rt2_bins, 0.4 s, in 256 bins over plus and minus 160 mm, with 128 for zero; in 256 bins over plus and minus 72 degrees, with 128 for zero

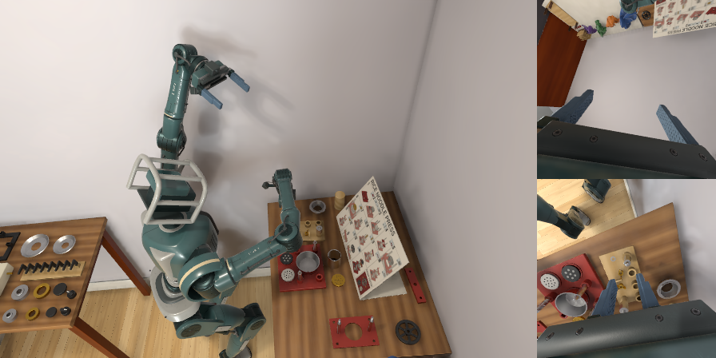R 488 23 940, 1 0 -100, 55 83 0, 34. L 346 20 1596, 33 -86 -38, 91 39 -10, 110. Base. Camera 68 -871 2212, 25 63 -73, 88 -47 -10

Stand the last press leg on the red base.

0 128 128 128 128 128 128 176 128 128 128 128 128 128 0 118 118 116
